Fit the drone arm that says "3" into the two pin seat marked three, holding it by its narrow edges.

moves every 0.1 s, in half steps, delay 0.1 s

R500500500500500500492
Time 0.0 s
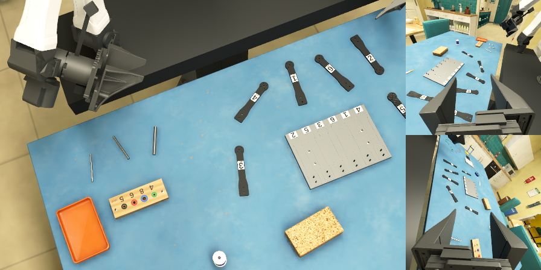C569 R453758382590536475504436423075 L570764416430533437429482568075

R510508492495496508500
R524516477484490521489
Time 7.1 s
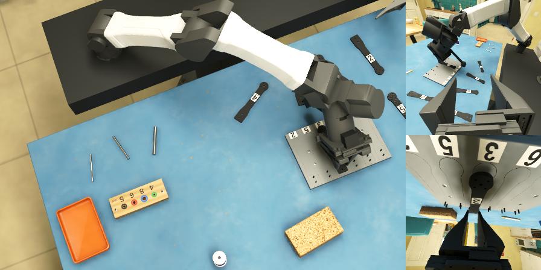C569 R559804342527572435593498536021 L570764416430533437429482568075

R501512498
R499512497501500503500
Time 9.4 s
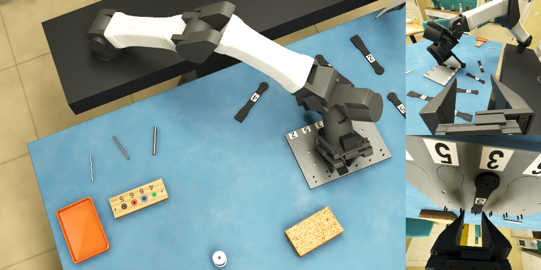C569 R558807341525572435594498535038 L570764416430533437429482569075

R493500507505498503500
R498476506503498499500
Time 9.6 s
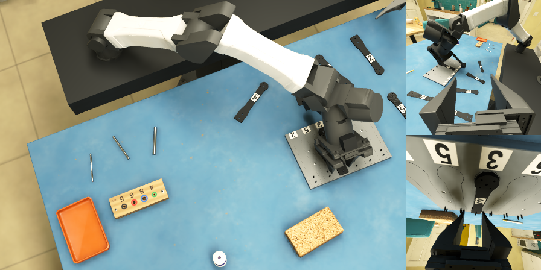C569 R558806340525572435594498535038 L570764416430533437429482569075

R502452508500498496500
R491420511
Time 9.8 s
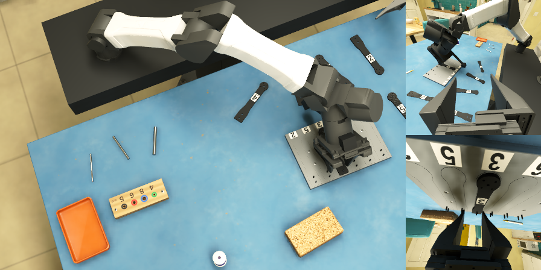C569 R558805341525572436594499535038 L570764416430533437429482569075

R471400520499500494500
R455398531
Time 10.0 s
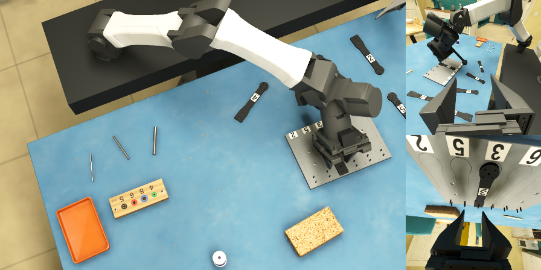C569 R555796343526572435594498535038 L570764416430533437429482568075

R444414536
R443440535
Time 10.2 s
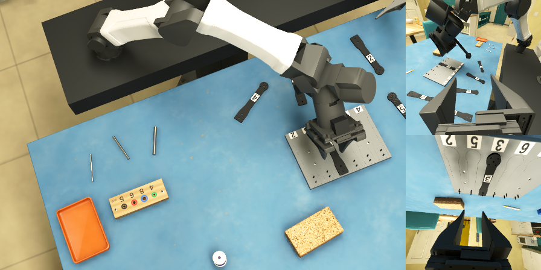C569 R550786346527571435594497535038 L570764416430533437429482569075

R451462528
R469482519
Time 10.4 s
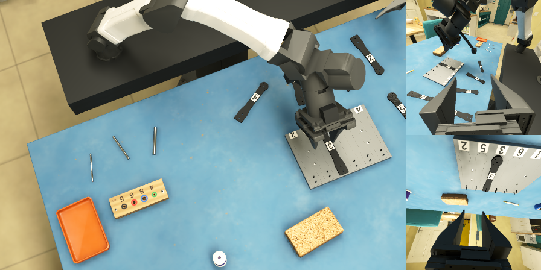C569 R545782349527571435594497535038 L570764416430533437429482569075

hold
hold
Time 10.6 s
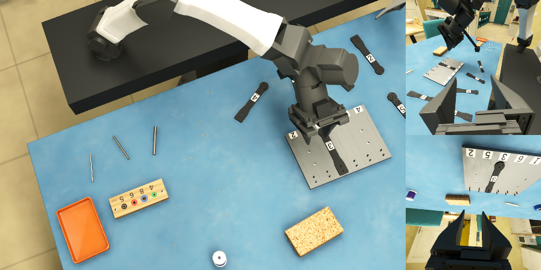C569 R543783350526572436594498535038 L570764416430533437429482569075

hold
R503488499498500496500
hold
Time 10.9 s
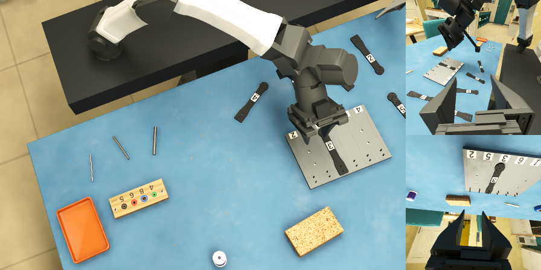C569 R543783350526572436594498535038 L570764416430533437429482568075

R502490501
hold
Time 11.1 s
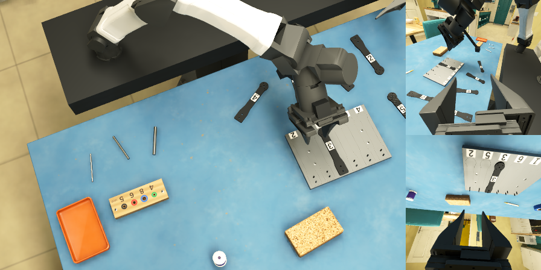C569 R543782350527571435594497535038 L570764416430533437429482569075

hold
hold
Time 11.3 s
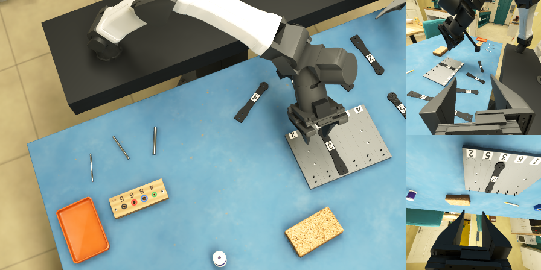C569 R543782350527572435593497535038 L570764416430533437429482569075

hold
hold
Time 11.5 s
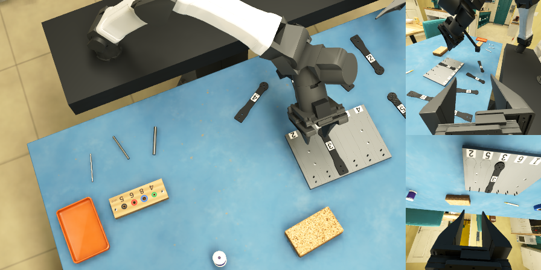C569 R543782350527572435593497535038 L570764416430533437429482569075

hold
hold
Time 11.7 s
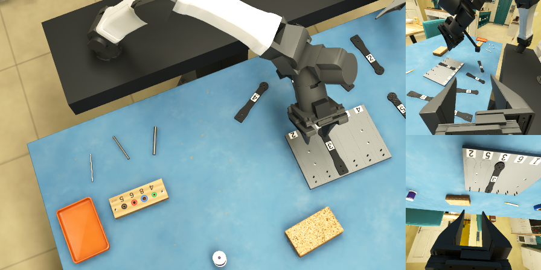C569 R543782350527572435593497535038 L570764416430533437429482569075

done
